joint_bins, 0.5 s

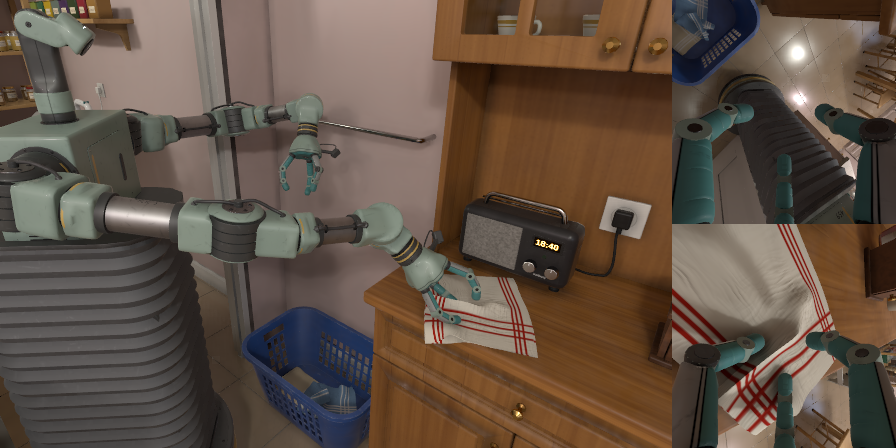R joints 81 10 -88 33 -143 56 -85, 834 -202 876, 70 -14 -70, 17 -92 35, 53, tips 0 -32 146, 30 17 147, -31 19 146. L joints 83 51 -70 86 -104 112 -49, 510 244 972, -11 -49 -86, 66 -68 30, 74, tips 0 45 147, 39 -22 146, -39 -22 147. Torso joints 314. Camera 531 -909 1400, 6 90 -43, 100 -7 0

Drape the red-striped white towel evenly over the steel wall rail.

127 129 127 130 127 128 130 66 128 133 129 123 125 128 132 126 128 128 128 128 128 128 128 128 133 128 128 128 128 128 128 128 128 128 128
